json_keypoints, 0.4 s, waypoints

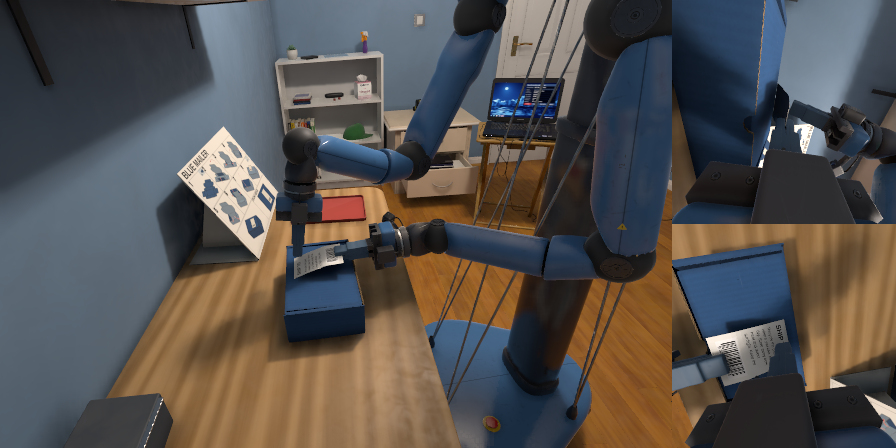R 567 36 126, 16 17 -97, 99 -4 15, 0. L 475 41 105, 100 -4 -6, 6 0 100, 0. Base. Camera 544 705 565, -9 -86 -50, -99 14 -7
{"right": {"points": [548.0, 16.0, 242.5, 557.1, 36.3, 124.2, 576.9, 35.4, 127.2]}, "left": {"points": [355.7, 45.7, 112.9, 476.0, 41.1, 115.4, 474.7, 41.1, 95.1]}, "base": [0.0, 0.0, 0.000]}

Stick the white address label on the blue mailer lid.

{"right": {"points": [566.3, 14.5, 211.0, 558.1, 35.6, 92.7, 578.4, 34.9, 92.9]}, "left": {"points": [356.3, 45.6, 119.8, 475.1, 41.1, 100.7, 470.3, 41.4, 81.3]}, "base": [0.0, 0.1, 0.000]}
